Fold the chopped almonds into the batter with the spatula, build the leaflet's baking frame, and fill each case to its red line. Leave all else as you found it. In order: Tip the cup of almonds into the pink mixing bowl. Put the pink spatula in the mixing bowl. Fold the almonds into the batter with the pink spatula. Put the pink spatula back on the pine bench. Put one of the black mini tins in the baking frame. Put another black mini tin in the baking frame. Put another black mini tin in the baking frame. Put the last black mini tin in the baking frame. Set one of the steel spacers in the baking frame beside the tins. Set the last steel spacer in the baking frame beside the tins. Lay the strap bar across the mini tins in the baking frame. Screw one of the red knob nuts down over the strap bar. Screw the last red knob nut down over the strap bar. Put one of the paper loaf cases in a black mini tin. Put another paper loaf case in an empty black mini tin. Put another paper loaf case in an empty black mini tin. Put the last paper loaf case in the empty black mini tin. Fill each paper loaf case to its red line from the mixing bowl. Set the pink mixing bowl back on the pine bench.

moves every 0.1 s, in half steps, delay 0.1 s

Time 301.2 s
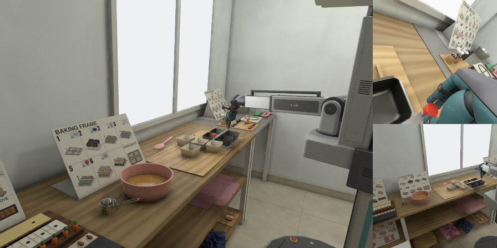C514 R583618713499600500506501600017t514531622i524562623m506563622r492529564l483531556e601565666

R501500502499602498500
R501500502499602498500
R503500501497600499500
R502500499497598499500
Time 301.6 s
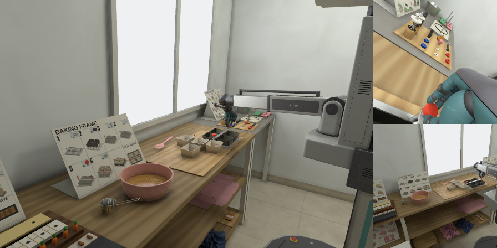C514 R583618713499600501578500563017t514531622i524561623m506563622r492529564l483531556e579565676

R500500500497582497500
R500500500495562498500
R500500500497534499500
R500500500498512501500
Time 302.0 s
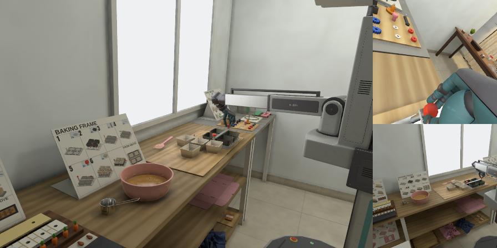C514 R583618713500600500599500513017t514531622i524562623m506563622r492529564l483531556e573566688

hold
hold
R500500500500496500500t502515495i499494499m500493497
R500500500500484500500t500505499i500498500m500498499r500500499
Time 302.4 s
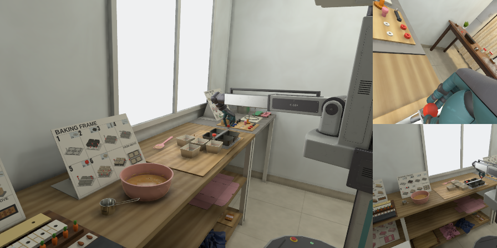C514 R583618713499600500599501512017t514531622i524562623m506563622r492529564l483531556e573566688

R500500500500450500500t500499500i500501500m500501500r499500500l500500501
R500500500500416500500r499500500l499500500
R500500500500400500500t500499500i500501500m500501500r500500499l501500500
R500500500500396500500i500501500r501500500l501500500
